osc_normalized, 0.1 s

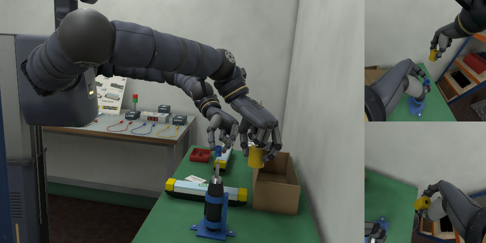R 585 -362 272, 0 0 -100, 85 -52 0, 29, tips 15 24 124, 23 68 125, 8 68 125, -10 43 56, -22 42 51. L 514 -256 248, -29 -70 -65, -92 38 0, 5, tips 15 -32 124, 16 -60 125, 7 -45 63, -10 -43 56, -22 -42 51. Base. Camera 373 -1054 516, 5 97 -24, 100 -4 5

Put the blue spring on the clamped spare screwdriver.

[0.000, 0.000, 0.000, 0.000, 0.000, 0.000, 0.71, 0.000, 0.000, 0.000, 0.000, 0.000, 0.000, 0.000, 0.000, 0.000, 0.000, 0.000, 0.000, 0.000, 0.000, 0.000, 0.009, -0.005, -0.026, 0.000, 0.000, 0.000, 1.00, 0.000, 0.000, 0.000, 0.000, 0.000, 0.000, 0.000, 0.000, 0.000, 0.000, 0.000, 0.000, 0.000, 0.000, 0.000, 0.000, 0.000, 0.000]
